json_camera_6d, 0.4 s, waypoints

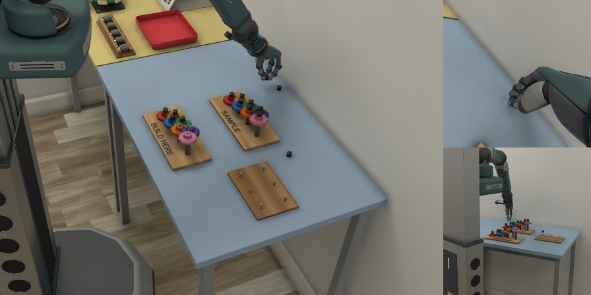R 141 -228 1829, -5 74 68, 82 -36 45, 4, tips 16 39 124, 24 58 125, 5 57 125. Base. Camera 1096, 6 -74 -67
{"arm": {"position": [0.141, -0.228, 1.829], "rotation": [-0.576, -0.572, 0.583, 0.816, -0.361, 0.451], "gripper": 0.004, "thumb": [0.016, 0.039, 0.124], "index": [0.024, 0.058, 0.125], "middle": [0.005, 0.057, 0.125]}, "base": [0.000, 0.000, 0.000]}

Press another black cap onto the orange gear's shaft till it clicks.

{"arm": {"position": [0.065, -0.183, 1.707], "rotation": [-0.492, -0.605, 0.626, 0.870, -0.317, 0.379], "gripper": 0.000, "thumb": [0.019, 0.061, 0.114], "index": [0.021, 0.045, 0.120], "middle": [0.005, 0.046, 0.119]}, "base": [0.000, 0.000, 0.000]}
